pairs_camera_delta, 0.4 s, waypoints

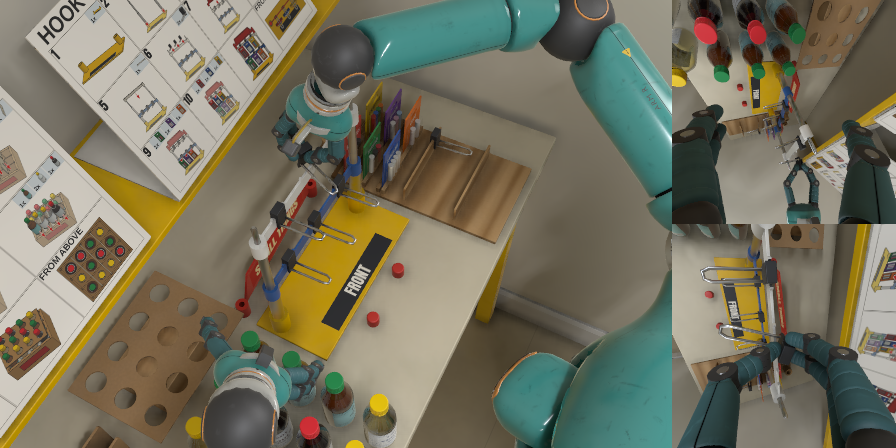R -45 -103 1091, -22 38 90, -85 -53 1, 5, tips 0 -11 145, 12 10 146, -12 12 146. L -95 160 974, -1 -14 99, -89 -44 -7, 126, tips 0 75 145, 12 -74 147, -12 -74 147. Base. Camera 1208, -6 -53 -85

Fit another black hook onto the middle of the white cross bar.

R: position x=+0 y=+5 z=+5 rotation rx=-3.1 ry=-0.3 rz=-13.5 grip=-5 thumb thumb_x=+0 thumb_y=+7 thumb_z=-3 index index_x=+0 index_y=-2 index_z=-1 middle middle_x=+0 middle_y=-8 middle_z=-3 | L: position x=+0 y=+0 z=+0 | base forward=+0 left=+0 turn_left=+0.0
